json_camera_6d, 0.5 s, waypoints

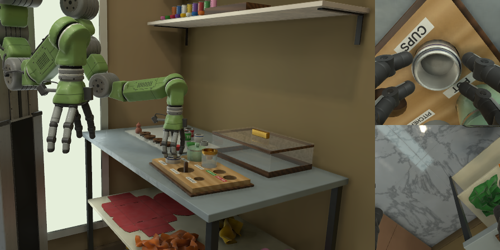R -287 37 904, -3 98 19, 16 -19 97, 126, tips 18 -74 147, 18 74 147, -18 74 147, -18 -74 147. L -53 105 1371, -3 98 20, 30 -18 94, 51, tips 19 33 146, 18 -34 146, -18 -34 146, -18 33 146. Base. Camera 429, 3 -98 -19
{"right": {"position": [-0.287, 0.037, 0.904], "rotation": [-0.987, -0.062, 0.146, 0.156, -0.187, 0.970], "gripper": 0.126, "thumb": [0.018, -0.074, 0.147], "index": [0.018, 0.074, 0.147], "middle": [-0.018, 0.074, 0.147], "ring": [-0.018, -0.074, 0.147]}, "left": {"position": [-0.053, 0.105, 1.371], "rotation": [-0.954, -0.089, 0.286, 0.297, -0.177, 0.938], "gripper": 0.051, "thumb": [0.019, 0.033, 0.146], "index": [0.018, -0.034, 0.146], "middle": [-0.018, -0.034, 0.146], "ring": [-0.018, 0.033, 0.146]}, "base": [0.000, 0.000, 0.000]}

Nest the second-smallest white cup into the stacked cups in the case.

{"right": {"position": [-0.287, 0.038, 0.903], "rotation": [-0.987, -0.061, 0.147, 0.156, -0.187, 0.970], "gripper": 0.126, "thumb": [0.018, -0.074, 0.147], "index": [0.018, 0.074, 0.147], "middle": [-0.018, 0.074, 0.147], "ring": [-0.018, -0.074, 0.147]}, "left": {"position": [-0.036, 0.058, 1.415], "rotation": [-0.961, -0.084, 0.263, 0.274, -0.180, 0.945], "gripper": 0.044, "thumb": [0.019, 0.029, 0.146], "index": [0.018, -0.030, 0.146], "middle": [-0.018, -0.029, 0.146], "ring": [-0.018, 0.029, 0.146]}, "base": [0.000, 0.000, 0.000]}
